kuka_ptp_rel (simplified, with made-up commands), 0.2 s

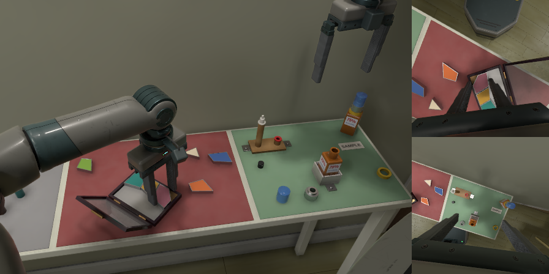R joints 124 55 -104 85 -72 105 -146, 599 -433 1049, 0 0 -100, -6 -100 0, 128. L joints 95 18 -97 93 95 -85 -82, 608 22 811, -1 0 -100, -39 92 0, 51. Torso joints 550. Camera 85 150 1489, 67 -31 -68, -40 -92 2

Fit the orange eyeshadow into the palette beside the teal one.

L: PTP_REL {A1 0.88, A2 -0.77, A3 0.66, A4 -0.58, A5 0.98, A6 -0.86, A7 3.22}
